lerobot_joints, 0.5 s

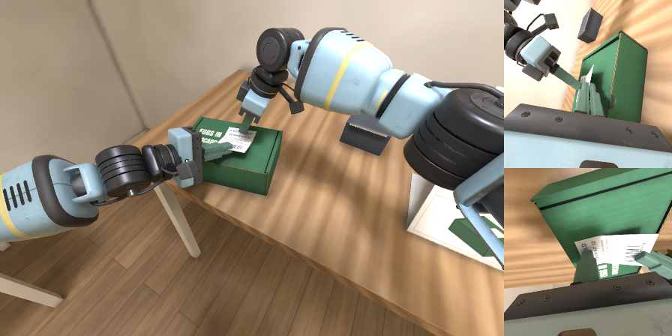R joints 118 6 -84 53 97 -76 -28, 647 25 959, 9 36 -93, -96 27 1, 0. L joints 86 48 -70 117 -139 25 -48, 562 64 966, 60 -75 -28, -33 9 -94, 0. Torso joints 395. Base. Head 1 47. Camera 198 1 1297, 68 1 -74, 1 -100 0
{"right_j1.pos": 117.7, "right_j2.pos": 5.6, "right_j3.pos": -84.0, "right_j4.pos": 53.3, "right_j5.pos": 96.8, "right_j6.pos": -75.9, "right_j7.pos": -27.7, "right_grip.pos": 0, "left_j1.pos": 85.9, "left_j2.pos": 48.5, "left_j3.pos": -69.7, "left_j4.pos": 116.8, "left_j5.pos": -139.3, "left_j6.pos": 24.7, "left_j7.pos": -47.9, "left_grip.pos": 0, "t1.pos": 394.6, "forward.pos": 0.0, "left.pos": 0.0, "turn_left.pos": 0.0, "pan.pos": 0.6, "tilt.pos": 47.5}

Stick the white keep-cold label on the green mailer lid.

{"right_j1.pos": 117.4, "right_j2.pos": 5.6, "right_j3.pos": -84.0, "right_j4.pos": 53.4, "right_j5.pos": 96.6, "right_j6.pos": -75.6, "right_j7.pos": -27.7, "right_grip.pos": 0, "left_j1.pos": 85.9, "left_j2.pos": 48.7, "left_j3.pos": -69.7, "left_j4.pos": 117.0, "left_j5.pos": -139.2, "left_j6.pos": 24.6, "left_j7.pos": -48.0, "left_grip.pos": 0, "t1.pos": 394.5, "forward.pos": 0.1, "left.pos": 0.1, "turn_left.pos": 0.0, "pan.pos": 0.7, "tilt.pos": 47.5}
